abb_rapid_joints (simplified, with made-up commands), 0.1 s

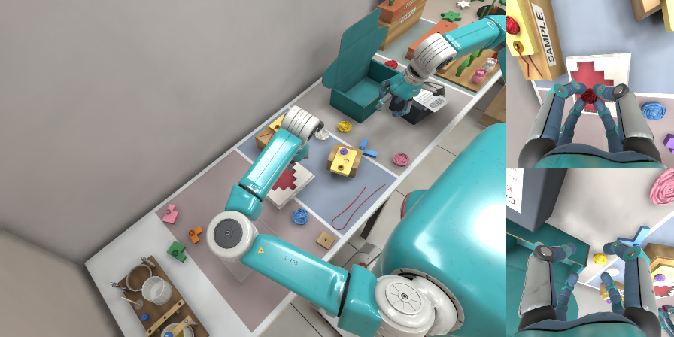R joints 75 75 -48 135 89 -93 3, 387 -251 125, 30 2 -96, 26 96 10, 56, tips 0 -35 123, 34 0 123, 0 34 123, -34 0 123. L joints 84 42 -59 106 -102 93 -62, 479 92 101, 26 -10 -96, -76 -64 -14, 18, tips 0 15 123, 16 0 123, 0 -16 124, -16 0 123. Torso joints 365. Base. Camera 110 453 822, 48 -30 -82, -67 -74 -12
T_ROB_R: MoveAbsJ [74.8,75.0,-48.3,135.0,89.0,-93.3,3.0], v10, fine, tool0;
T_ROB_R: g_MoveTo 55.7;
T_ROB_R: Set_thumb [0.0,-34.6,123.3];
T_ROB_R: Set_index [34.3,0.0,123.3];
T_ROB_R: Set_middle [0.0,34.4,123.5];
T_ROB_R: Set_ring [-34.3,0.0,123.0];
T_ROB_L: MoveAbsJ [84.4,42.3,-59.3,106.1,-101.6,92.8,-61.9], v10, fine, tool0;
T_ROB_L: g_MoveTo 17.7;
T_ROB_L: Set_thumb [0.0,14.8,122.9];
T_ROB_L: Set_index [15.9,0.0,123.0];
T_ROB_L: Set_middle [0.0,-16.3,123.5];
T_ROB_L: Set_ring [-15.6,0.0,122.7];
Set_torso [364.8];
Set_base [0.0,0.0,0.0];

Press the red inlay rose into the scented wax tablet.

T_ROB_R: g_MoveTo 55.8;
T_ROB_R: Set_thumb [0.0,-34.7,123.3];
T_ROB_R: Set_index [34.5,0.0,123.3];
T_ROB_R: Set_middle [0.0,34.5,123.4];
T_ROB_R: Set_ring [-35.0,0.0,122.9];
T_ROB_L: MoveAbsJ [87.4,35.5,-60.4,105.7,-99.8,94.9,-58.5], v400, fine, tool0;
T_ROB_L: g_MoveTo 2.9;
T_ROB_L: Set_thumb [0.0,7.0,119.4];
T_ROB_L: Set_index [5.2,0.0,117.8];
T_ROB_L: Set_middle [0.0,-4.3,117.9];
T_ROB_L: Set_ring [-6.8,0.0,118.7];
